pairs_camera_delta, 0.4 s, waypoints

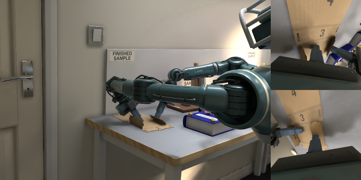R 106 119 1382, -40 91 -9, 71 37 59, 0. L 24 140 1358, 57 78 25, 74 -62 27, 0. Base. Camera 404, 5 -98 -19

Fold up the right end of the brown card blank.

R: position x=-10 y=+18 z=-2 rotation rx=-3.5 ry=-1.0 rz=+4.9 grip=+1 | L: position x=-1 y=+12 z=+0 rotation rx=-1.2 ry=-0.3 rz=+0.7 grip=+1 | base forward=+0 left=+0 turn_left=+0.0
